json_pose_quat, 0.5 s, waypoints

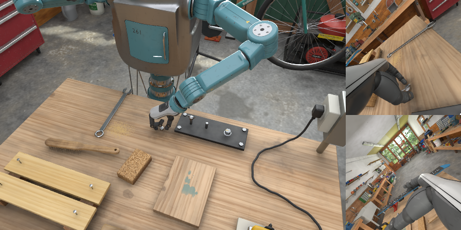R 449 -11 1339, 33 93 -14, 93 -35 -10, 96, tips 15 -12 123, 21 106 124, 4 106 125. L 495 201 875, 0 0 -100, -35 94 0, 12, tips 15 -28 125, 15 -67 126, 6 -44 74. Camera 1059 448 1609, -64 -23 -74, -34 94 0
{"right": {"position": [0.449, -0.011, 1.339], "rotation": [0.407, -0.638, -0.401, -0.517], "gripper": 0.096, "thumb": [0.015, -0.012, 0.123], "index": [0.021, 0.106, 0.124], "middle": [0.004, 0.106, 0.125]}, "left": {"position": [0.495, 0.201, 0.875], "rotation": [0.002, 0.176, -0.984, 0.000], "gripper": 0.012, "thumb": [0.015, -0.028, 0.125], "index": [0.015, -0.067, 0.126], "middle": [0.006, -0.044, 0.074]}}

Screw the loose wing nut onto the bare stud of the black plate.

{"left": {"position": [0.495, 0.202, 0.874], "gripper": 0.000, "thumb": [0.015, -0.036, 0.125], "index": [0.016, -0.057, 0.126], "middle": [0.006, -0.043, 0.075]}}
